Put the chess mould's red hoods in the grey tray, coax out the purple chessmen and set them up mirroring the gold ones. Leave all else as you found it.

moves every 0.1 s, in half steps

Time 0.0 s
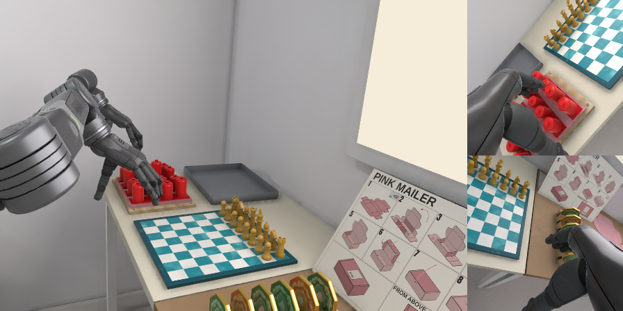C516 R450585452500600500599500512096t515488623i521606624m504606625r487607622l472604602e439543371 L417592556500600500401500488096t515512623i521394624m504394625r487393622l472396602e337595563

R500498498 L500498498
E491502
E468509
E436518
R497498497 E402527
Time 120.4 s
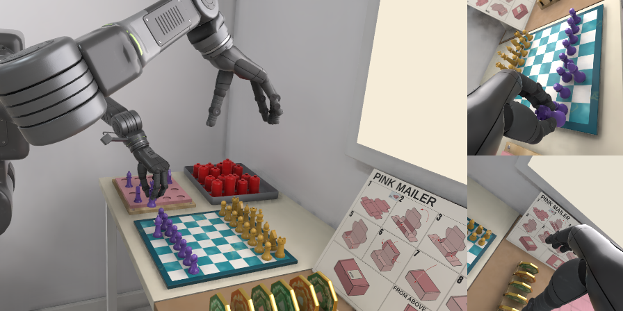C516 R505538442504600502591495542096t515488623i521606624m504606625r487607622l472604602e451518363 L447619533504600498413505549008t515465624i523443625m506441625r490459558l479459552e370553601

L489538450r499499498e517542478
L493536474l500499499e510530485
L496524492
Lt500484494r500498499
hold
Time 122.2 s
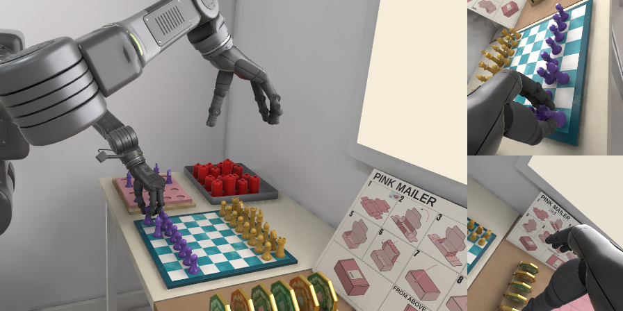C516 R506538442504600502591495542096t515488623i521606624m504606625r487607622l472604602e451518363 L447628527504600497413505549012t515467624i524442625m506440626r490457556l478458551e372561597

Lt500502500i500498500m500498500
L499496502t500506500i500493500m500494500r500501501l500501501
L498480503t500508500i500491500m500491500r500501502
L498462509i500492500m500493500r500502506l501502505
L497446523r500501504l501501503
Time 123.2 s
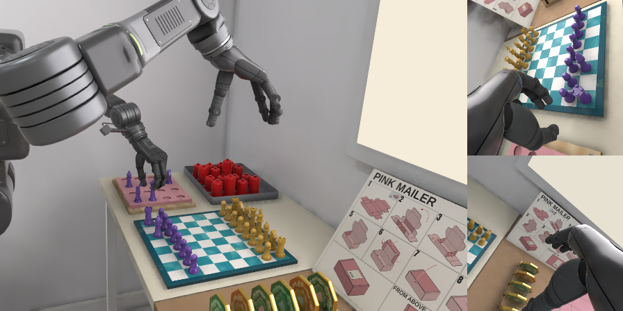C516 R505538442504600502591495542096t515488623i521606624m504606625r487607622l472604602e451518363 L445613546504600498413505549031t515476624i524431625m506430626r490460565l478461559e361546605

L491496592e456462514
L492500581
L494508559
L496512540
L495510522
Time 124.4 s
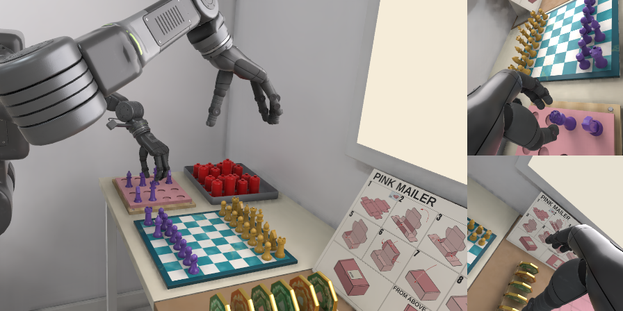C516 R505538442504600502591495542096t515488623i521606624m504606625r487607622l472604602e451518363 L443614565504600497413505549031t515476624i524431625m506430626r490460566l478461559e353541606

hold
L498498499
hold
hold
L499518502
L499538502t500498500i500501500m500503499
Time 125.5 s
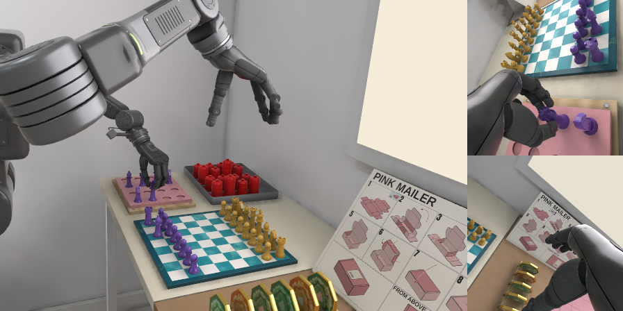C516 R505538442504600502591495542096t515488623i521606624m504606625r487607622l472604602e451518363 L443622565504600497413505549018t515470624i524437625m506438625r490460566l478461560e354544606

Lt500497500i500504500m500504500
Lt500496500i500504500m500504500
Lt500496500i500504500m500502500
L497496500t500501500i500504500m500499500
L497492500i500504500
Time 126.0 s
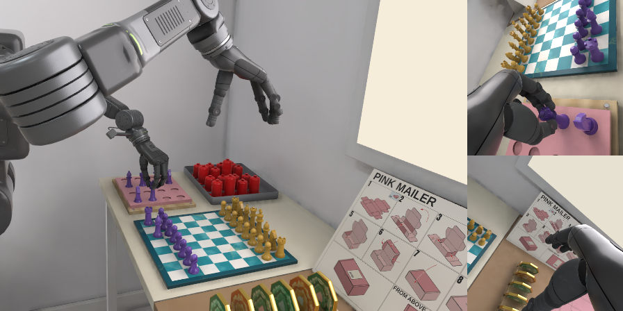C516 R505538442504600502591495542096t515488623i521606624m504606625r487607622l472604602e451518363 L443621565504600497413505549013t515469624i524442625m506440626r490460566l478461560e354544606

L500486500t500498500i499500500m500502500
L501478498t501491498i499502499m500505498r500500499l501500499
L502472488t501489498m500505498r500500497l501500497
L504466475t501490497i500504498m500506497
L512464453t501489497i500504498m499508497r500500497l501500497
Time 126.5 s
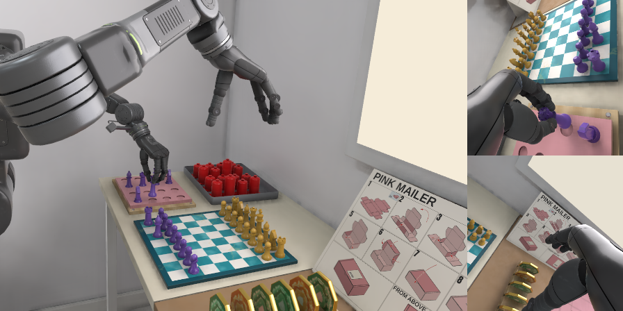C516 R505538442504600502591495542096t515488623i521606624m504606625r487607622l472604602e451518363 L444615561504600498413505549009t515466624i524443625m507440626r490460563l479461557e354543606

L516464431t501489496i499505498r500500497
L520466414t501488496m499509496r500500497l500500498e549506493
L524470406m500509496r500500497l500500498e560512489
L524472402t500489497r500500497l500500498e569516484
L523474401
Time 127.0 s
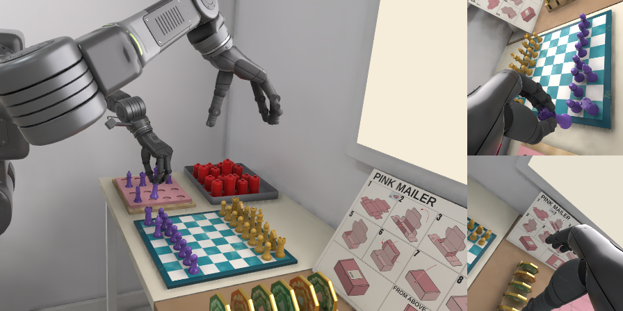C516 R505538442504600502591495542096t515488623i521606624m504606625r487607622l472604602e451518363 L450607538504600498413505549009t515466624i523444624m506440626r490460559l479461553e368545604

L524474402r500499498l500499498
L523478401
L524480402
L523486401r499499499l500499499
L522510408e575528445
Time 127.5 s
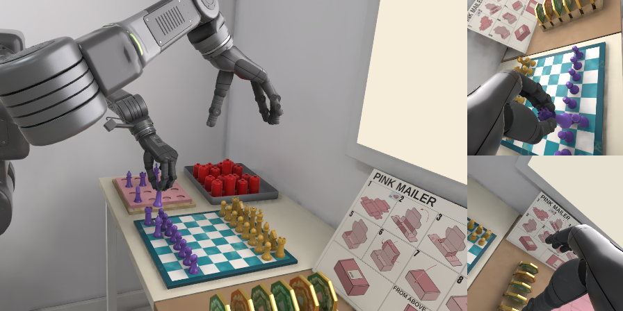C516 R506538442504600502591495542096t515488623i521606624m504606625r487607622l472604602e451518363 L457603511504600497413505549009t515466624i523444624m506440626r490459557l478459551e389552593

L519536415e562538442
L512558443500500497500t500487496m500510495r500499499l500499500e534546451
L505566468t501485495i499505499m500511495e512546466
L500560487t501484494i499506498m499512494r500498499
L498546496t501483494
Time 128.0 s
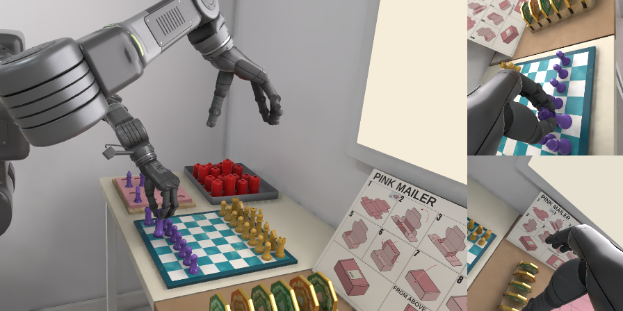C516 R506538442504600502591495542096t515488623i521606624m504606625r487607622l472604602e451518363 L460618500504600498413505549008t515465624i523444625m506440626r490457556l478458551e398562583

L497524500t501486495i499504498m499511494
Lt501489497i499503499m500510495
hold
L499498502
L499500502
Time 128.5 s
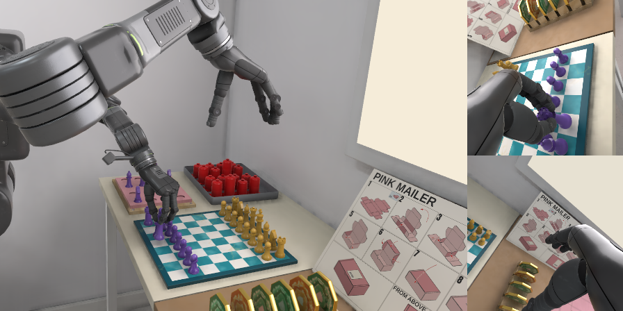C516 R506538442504600502591495542096t515488623i521606624m504606625r487607622l472604602e451518363 L460620500505600498413505549009t515466624i523444625m506440626r490457556l478458551e397564582

L494510501502500497500
L491518495508500493500t500491497i500502499m500508496
L491516495t500497499i500501500m500503499
L496510499t500501500i500499500m500499500
Lt500501500i500499500
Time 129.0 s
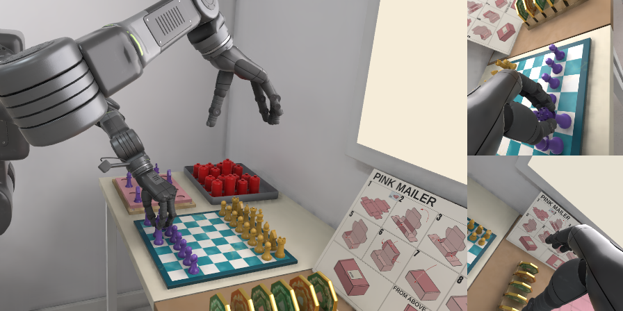C516 R506538442504600502591495542096t515488623i521606624m504606625r487607622l472604602e451518363 L459624499508600501413506549011t515467624i523443625m506439626r490457556l478458551e396567580

L499500502t500502500i500498500m500498500
Lt500503500i500497500m500497500
L499496502t500506500i500493500m500494500r500501501l500501501
L498478506t500507500i500490500m500492499r500500503l500500503
L496460515498498499500m500495499r500501504l500501504
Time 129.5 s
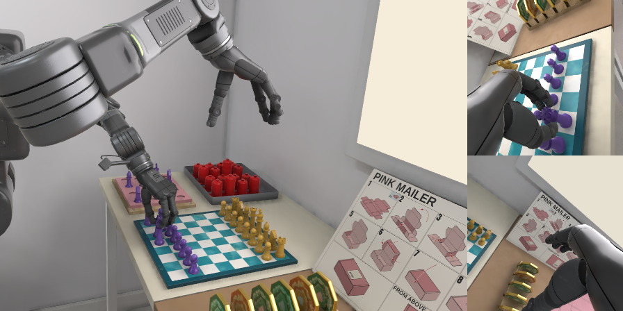C516 R506538442504600502591495542096t515488623i521606624m504606625r487607622l472604602e451518363 L459621500508600501413506549026t515474624i523434625m506432625r490457558l478459553e396566581

L491448537i500495501r500504505
L487446558500496500500r500502506l501502505e474454546
L484452582500496500500l501502503e457448558
L480464596499496502500r500499503l501501503e439450561
L478478605499496502500r500500502e425456558
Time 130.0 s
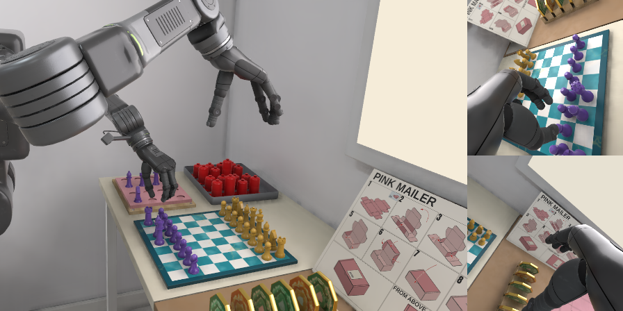C516 R506538442504600502591495542096t515488623i521606624m504606625r487607622l472604602e451518363 L455610519508600500411507546030t514476624i524431626m506431625r490459565l479461559e387555593

L478484608499494502500e420456552
L477492609499494502500l500500501
L477496609499494502500
L478498611499496502500
L478500611499496502500
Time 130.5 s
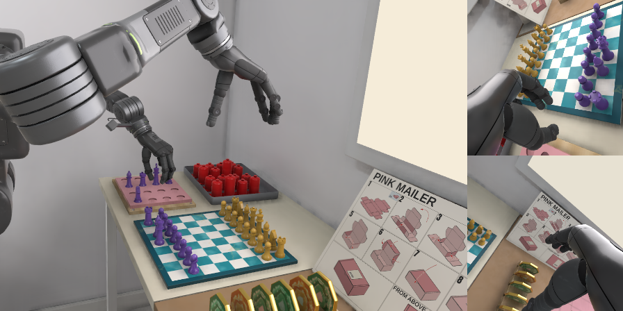C516 R505538442504600502591495542096t515488623i521606624m504606625r487607622l472604602e450518363 L449608548507600500409506542030t514476624i524431626m506431625r490460566l478461560e365545604

L478500611499494502500
L478500611499494502500
L478500608499494502500
L478500608499494502500
L480502609
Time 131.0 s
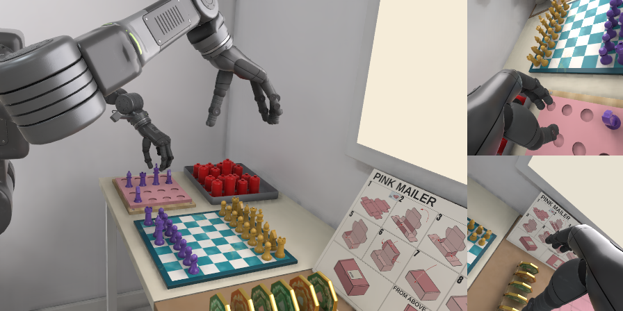C516 R505538442504600502591495542096t515488623i521606624m504606625r487607622l472604602e450518363 L443609577506600498407506537030t514476624i524431626m506431625r490460566l478461560e349538607

L480502609500496500500
L480506599502494501500
L482508583e484492500
L486512566499498502500
L491510547499498502500
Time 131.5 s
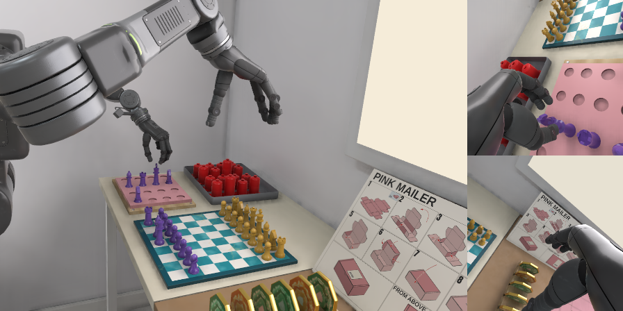C516 R505538442504600502591495542096t515488623i521606624m504606625r487607622l472604602e451518363 L439611599505600498406505533030t514476624i524431626m506431625r490460566l478461560e343536607

L495506522
L498502506
hold
hold
L500514500
L500528500
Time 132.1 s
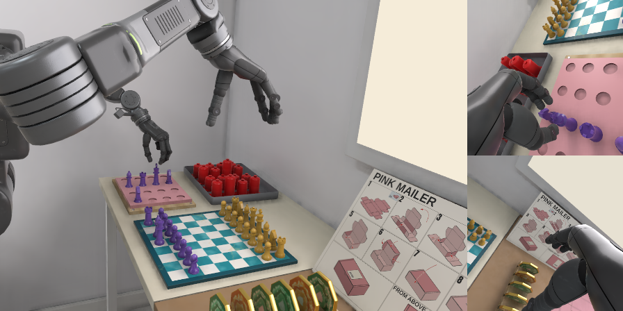C516 R505538442504600502591495542096t515488623i521606624m504606625r487607622l472604602e451518363 L439613601504600498406505533030t514476624i524431626m506431625r490460566l478461560e343537607

L500536500
L500534500t501498500i500504500m500502500
L500526500t501495500i500506500m500505500
L500516500i500506499
L500508500t500496500i500506499m500505500
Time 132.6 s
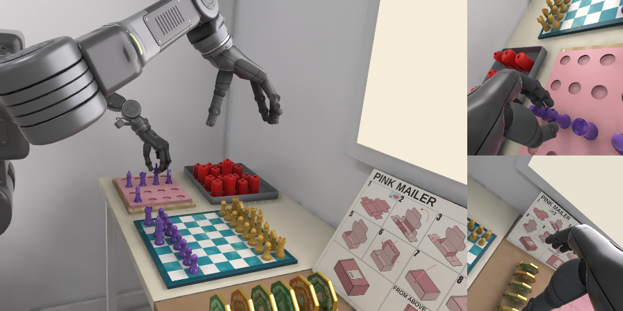C516 R505538442504600502591495542096t515488623i521606624m504606625r487607622l472604602e451518363 L439621601504600498406505533021t515472624i524436625m506435625r490460566l478461560e345540606

Lt500496500i500505500m500505500
Lm500505500
Lt500496500i500504500m500505500
Lt500496500i500506500m499500500
Lt500501500i500506500
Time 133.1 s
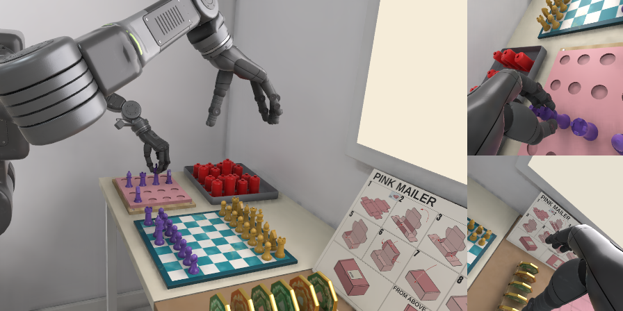C516 R505538442504600502591495542096t515488623i521606624m504606625r487607622l472604602e451518363 L439621601504600498406505533012t515468625i524442626m506440626r490460566l478461560e345541606

L497496500t500496499i499502499m500503499
L497494500t501488496i498505497m500507498r500500498l501500498
L500486500t502482495i498506497m500508497r500500497
L500480497t501487496i499505498m500507497r500500497l501500497
L504474482m500508496r500500497
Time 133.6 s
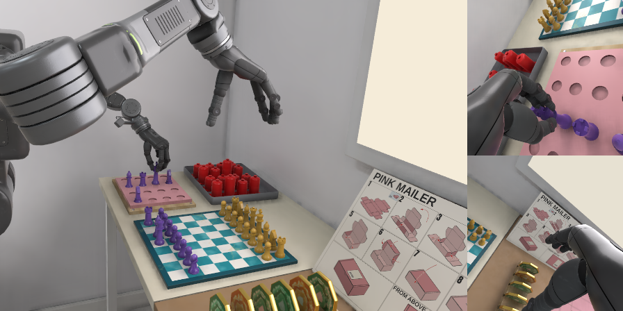C516 R505538442504600502591495542096t515488623i521606624m504606625r487607622l472604602e451518363 L439619601504600498406505533009t515466624i523443625m506440626r490460563l479461557e345540607

L507472465i499506497r500500497l501500497
L512472440r500500497
L514472424t501488496m500509496r500500497l500500498
L519472408i499506498r500499497l500500498e522490502
L523472401t502487496l500499498e532490502
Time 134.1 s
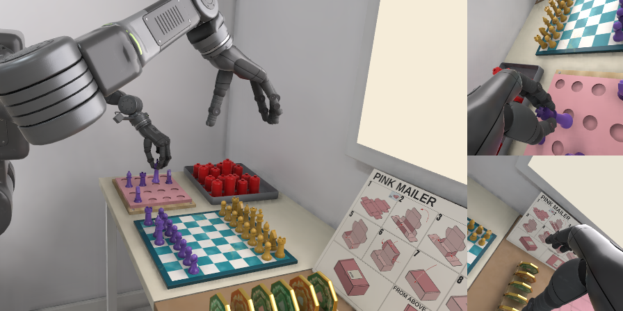C516 R505538442504600502591495542096t515488623i521606624m504606625r487607622l472604602e451518363 L442612585504600499406504533009t515466624i524443625m507440626r490460559l479461554e347537607

L522472395t502486495i499507498m499510495r500499498l500499498
L521474397t502485495m499511495
L522472395r500499498l500499499
L522474395t502484495i498508497m499512494
L522474395r499499499l500499499
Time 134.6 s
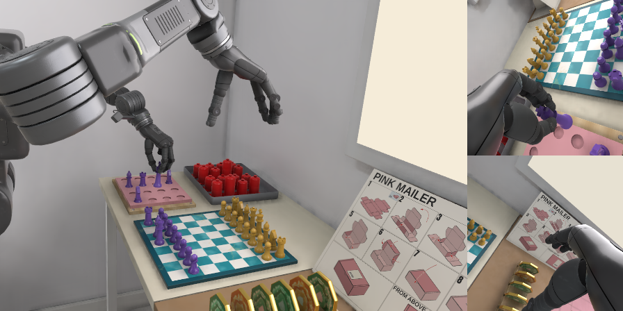C516 R505538442504600502591495542096t515488623i521606624m504606625r487607622l472604602e451518363 L449605557504600499406505533009t516465624i524443625m506440626r490458556l478459551e359539606

L521476397r499498499
L522476395e577518480
L521476397e582516474
L521474397e589512466
L521476397e592516455
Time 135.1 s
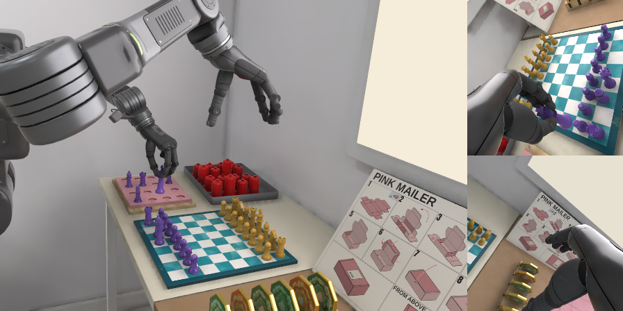C516 R506538442504600502591495542096t515488623i521606624m504606625r487607622l472604602e451518363 L455599530504600498406504533009t516465624i524443625m506440626r490457555l478459551e380544600

L522482395e594516447
L521488394e591518440
L519500395e586520433
L520512398e578528424
L518536410e560538428
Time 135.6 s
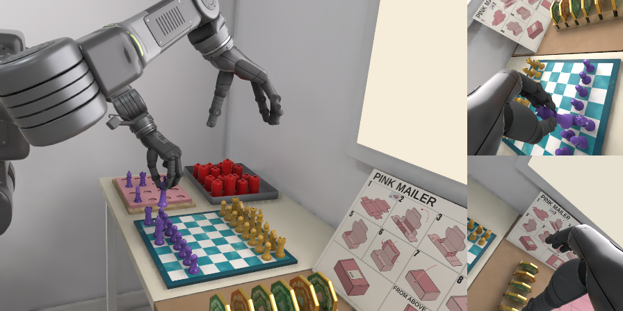C516 R506538442504600502591495542096t515488623i521606624m504606625r487607622l472604602e451518363 L461598502504600499406504533009t516465624i524443625m506440626r490457555l478459551e404549584

L513558426500500497500e539548434
L506574457e515550456
L501578483e497546475
L497568500
L498548503t502485495m499513493
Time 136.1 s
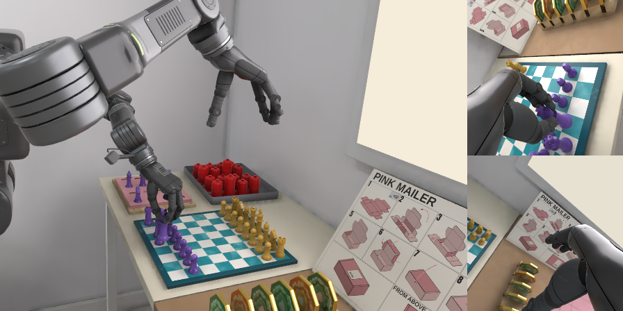C516 R506538442504600502591495542096t515488623i521606624m504606625r487607622l472604602e451518363 L464616491505600499406505533009t516465624i524443625m506440626r490457555l478459551e408561573

L499524502
L497506500
hold
hold
hold
hold
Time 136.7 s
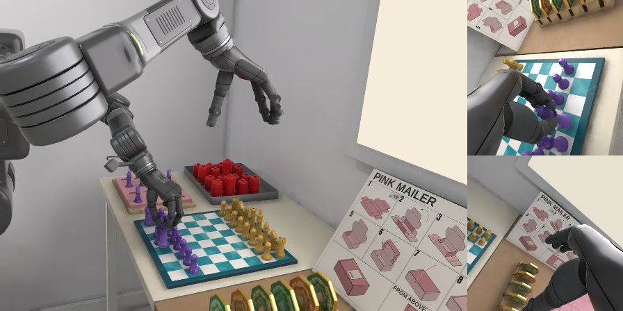C516 R506538442504600502591495542096t515488623i521606624m504606625r487607622l472604602e451518363 L464619491505600498406505533008t516465624i524443625m505440626r490457555l478459551e407563573

hold
L498498503
Lt500485495i498507498
hold
hold
L497508500
